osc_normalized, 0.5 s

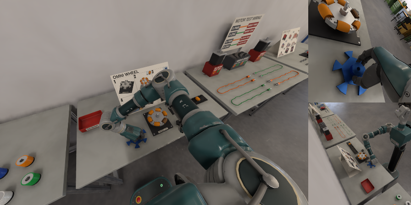R 404 -44 25, 0 0 -100, -51 -86 0, 35, tips 15 22 124, 24 73 126, 6 72 125, -10 42 56, -22 42 51. Base. Head -26 49. Camera 124 -36 648, 59 -28 -76, -43 -90 0

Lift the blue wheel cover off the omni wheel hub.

[0.000, -0.003, -0.017, 0.000, 0.002, -0.017, 0.11, -0.009, -0.122, 0.020, 0.008, 0.089, 0.011, 0.001, 0.068, 0.012, 0.001, -0.007, 0.002, 0.000, 0.000, 0.000, 0.000, 0.000, 0.000, 0.000, 0.000]
